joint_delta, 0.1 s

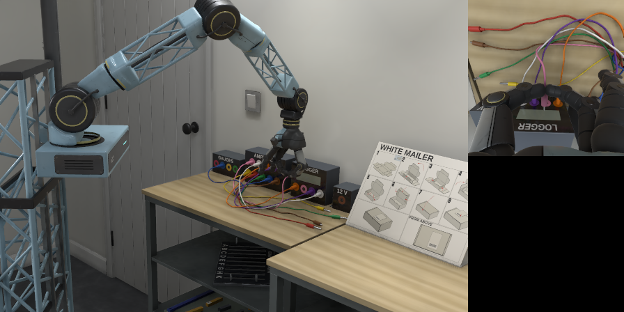R joints -5 53 30 89 -34 49 -86, 725 305 116, -2 -3 -100, -71 71 -1, 0, tips 0 -13 158, 30 104 171, 0 8 161, -30 104 172. Torso joints 655. Base. Camera 548 -1797 757, -1 97 -26, 100 1 1

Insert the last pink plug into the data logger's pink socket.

R485532492480486484495500t500512492i500498501m500480487r500499500
